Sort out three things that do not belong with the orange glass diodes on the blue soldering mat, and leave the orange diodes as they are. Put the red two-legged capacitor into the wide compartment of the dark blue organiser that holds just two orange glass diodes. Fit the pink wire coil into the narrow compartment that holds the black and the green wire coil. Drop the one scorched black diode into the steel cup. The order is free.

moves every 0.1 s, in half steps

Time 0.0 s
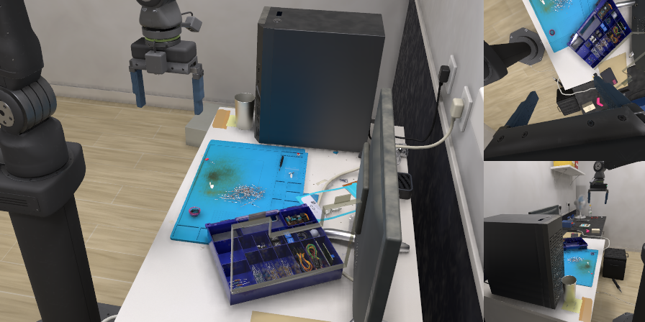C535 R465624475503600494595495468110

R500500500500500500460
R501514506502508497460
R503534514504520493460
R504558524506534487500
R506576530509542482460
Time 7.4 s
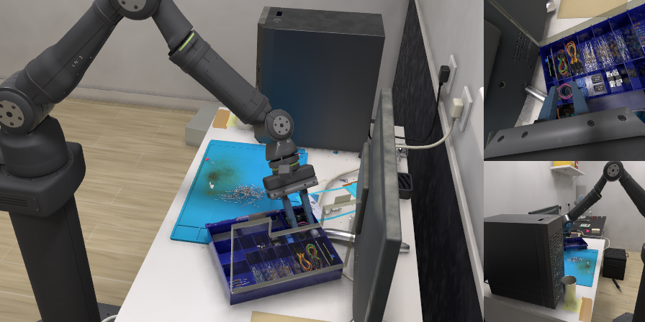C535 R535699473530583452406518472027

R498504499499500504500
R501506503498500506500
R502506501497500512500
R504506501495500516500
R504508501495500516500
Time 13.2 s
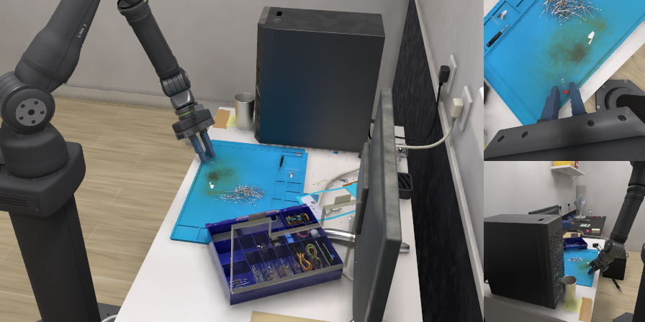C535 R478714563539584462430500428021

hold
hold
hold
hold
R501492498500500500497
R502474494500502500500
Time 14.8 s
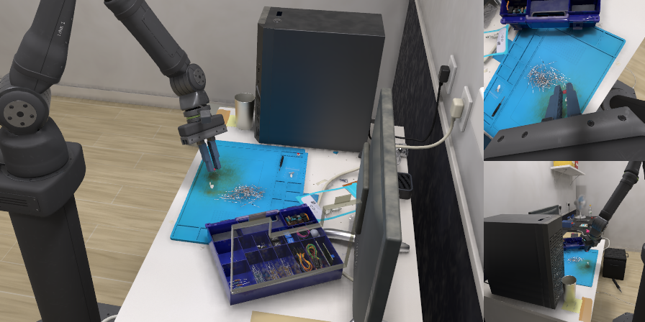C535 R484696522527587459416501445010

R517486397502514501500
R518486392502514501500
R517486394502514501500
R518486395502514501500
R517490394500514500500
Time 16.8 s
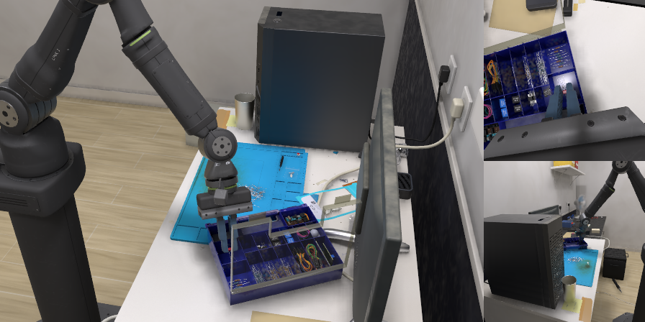C535 R494705460511590458404500473010

R501542498
R501528498
R500514500
hold
hold
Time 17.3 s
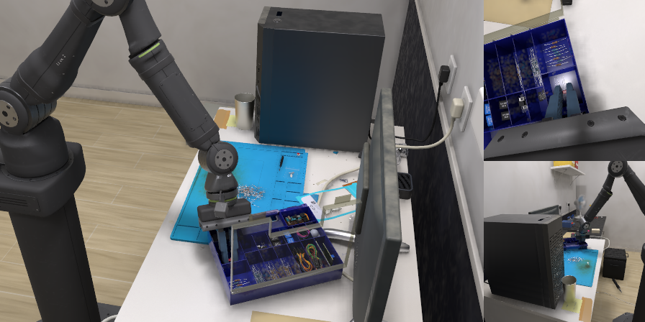C535 R494712460512590458404500473010

R500500500500500500505
hold
hold
hold
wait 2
R500498500
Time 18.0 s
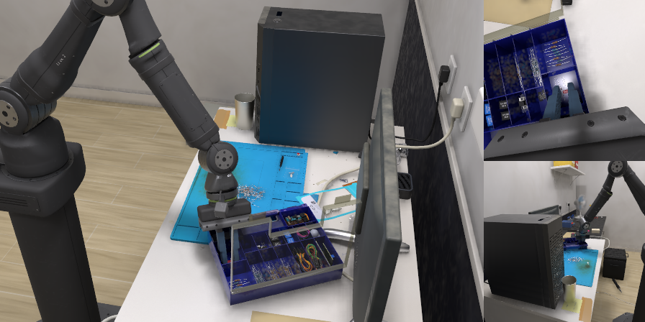C535 R494712460512590458404500473015

R497482505
R495460511
R497434522498498499500
R501422532
R511428553497490498500
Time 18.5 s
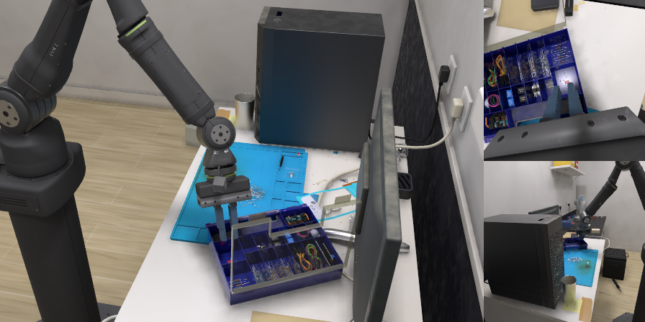C535 R494697465513589457404500471015

R527448572495478497500
R531464587493472496500
R532474595492470495500
R529492595490470493500
R526512596490470493500
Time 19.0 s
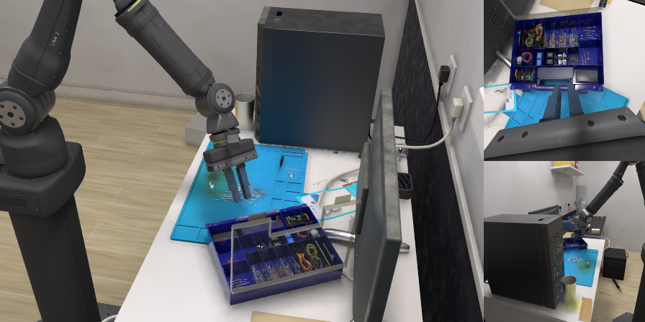C535 R502691489529585456415501447015

R525534590492470495500
R522552584493470496500
R520562575495472497500
R516560563495474497500
R514554552495478497500
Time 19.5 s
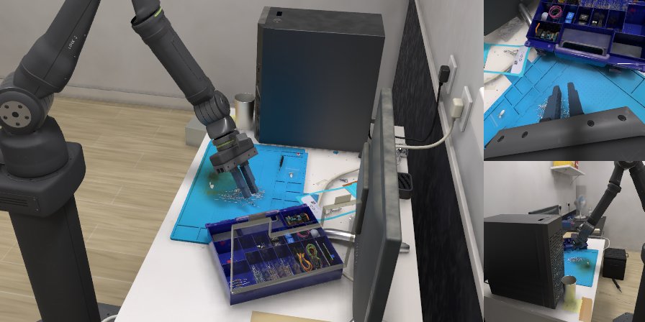C535 R507705509543581459431500427015

R510542540498484496500
R506526523499490497500
hold
hold
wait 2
R500500500500500500493
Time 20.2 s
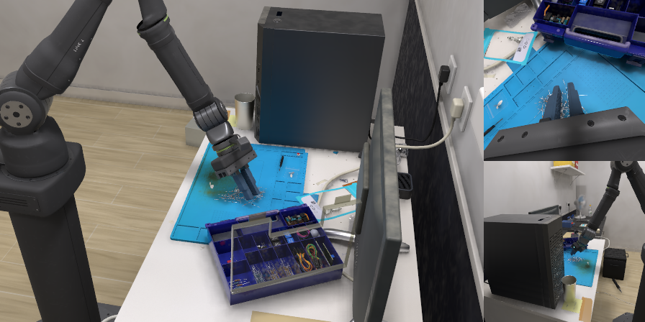C535 R508709513546580461436500423015

R501504498
R502506497500502500500
R502508497
R504510498500502500500
R505510496500502500500
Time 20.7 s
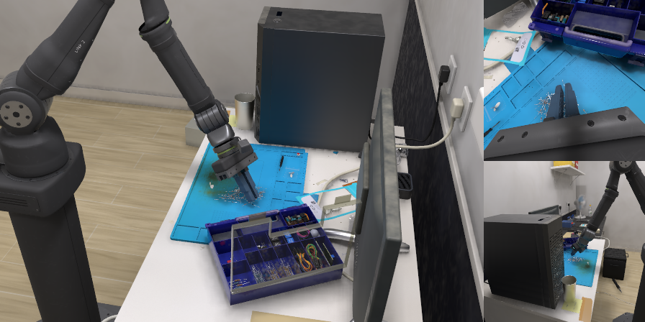C535 R509711513546580461435500424006

R505510496500504500500
R504510498
R504510498500502500500
R501508498
R501506498
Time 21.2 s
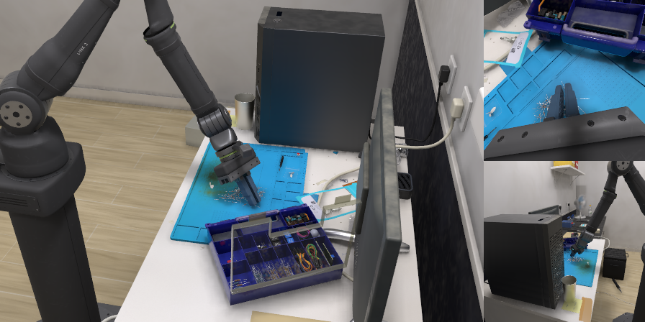C535 R510714512545580460433500426006

R500506500
R500506500
R500500500
hold
hold
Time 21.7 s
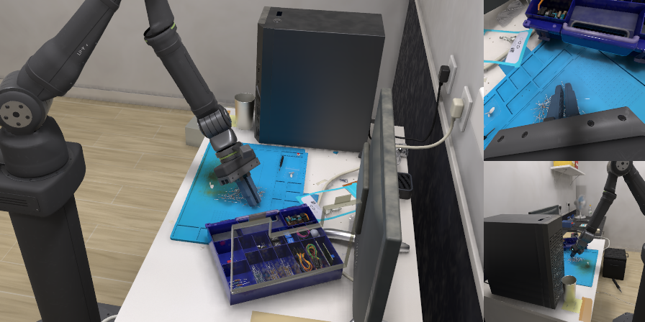C535 R510714512545580460433500426006

hold
hold
hold
hold
R497500501
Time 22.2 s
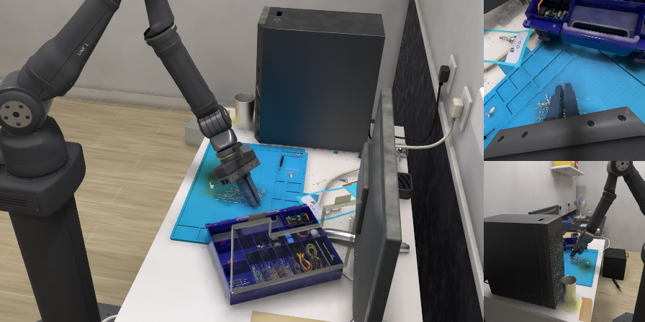C535 R510714512545580460433500426006

hold
hold
hold
hold
R500500500500500500494
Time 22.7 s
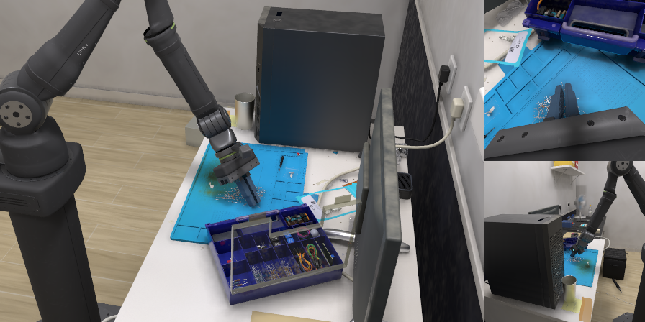C535 R509714512545580460433500426006

hold
hold
hold
hold
hold
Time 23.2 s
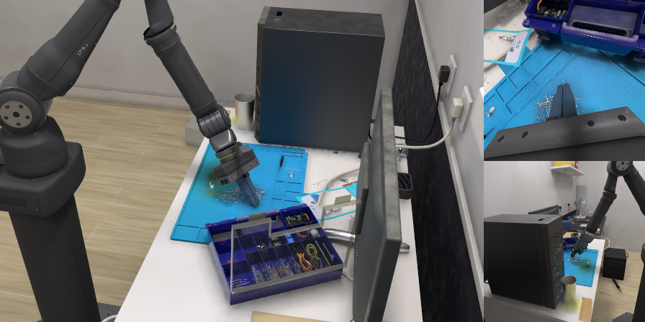C535 R509714512545580460433500426000

hold
R511496490
R525488480499498497500
R524466492499492497500
R511440519498486496500
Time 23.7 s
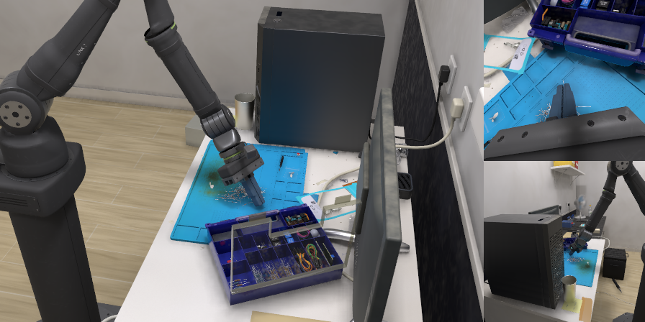C535 R513711510547579461435501424001

R495438552499482497500
R480450578500478500500
R474464591500476500500
R472470594500476500500
R471470596500476500500
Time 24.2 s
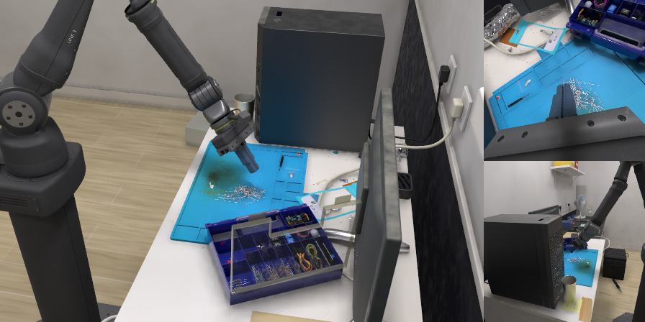C535 R509698530554578470451501413001

R470468597500476500500
R468470596498478499500
R470470597499478497500
R470470597499476497500
R471472596501476498500
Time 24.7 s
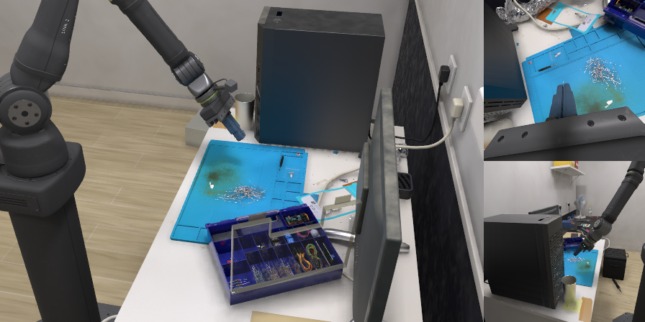C535 R500689556561577482471500404001

R474472598501476498500
R479474598499476497500
R487476604499476497500
R494482604501476498500
R504488603501476498500
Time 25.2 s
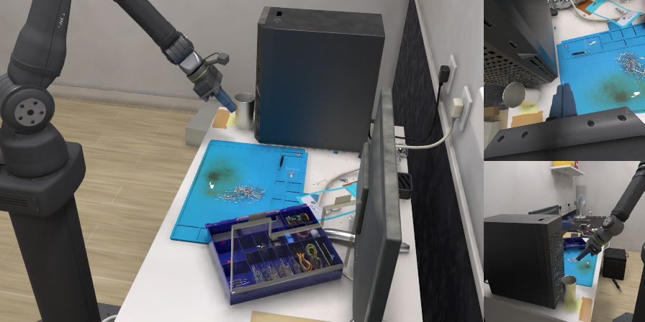C535 R496683583565576496493500400001

R514492602499476497500
R524498599499476497500
R528502592501478498500
R527506575501482498500
R524506559501486498500
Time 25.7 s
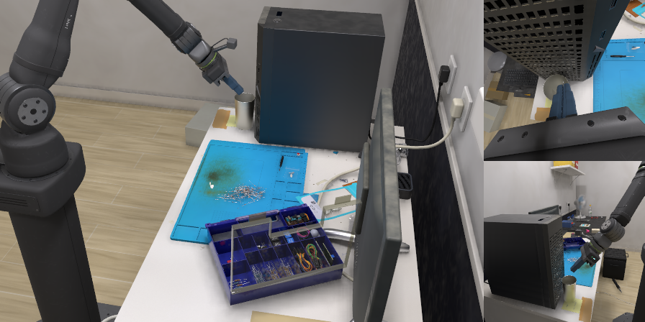C535 R502683608566575508512500401001

R515502531500492500500
R507500514500496500500
hold
hold
R503502499502500494500
